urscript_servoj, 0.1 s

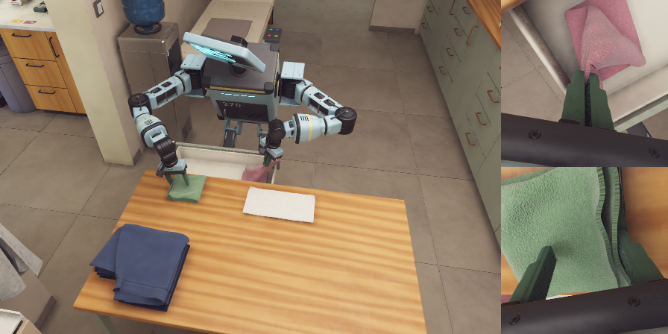R joints 121 37 -92 82 -84 79 -137, 603 -191 835, 2 18 -98, 4 -98 -18, 65. L joints 118 54 -89 129 -91 79 -145, 409 175 837, 1 -20 -98, -64 -75 14, 3. Torso joints 330. Base. Camera 1671 326 2033, -71 -13 -69, -17 98 0
servoj([2.1137, 0.6391, -1.6042, 1.4348, -1.4711, 1.3787, -2.3977]) # right
rq_move(104) # right
servoj([2.0570, 0.9416, -1.5549, 2.2435, -1.5912, 1.3708, -2.5392]) # left
rq_move(249) # left
set_torso([0.330])
set_base([0.000, 0.000, 0.0000])

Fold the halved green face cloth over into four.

servoj([2.1157, 0.6462, -1.6053, 1.4375, -1.4723, 1.3842, -2.4012]) # right
servoj([2.0569, 0.9417, -1.5546, 2.2432, -1.5902, 1.3704, -2.5420]) # left
rq_move(255) # left
set_base([0.000, 0.000, 0.0001])
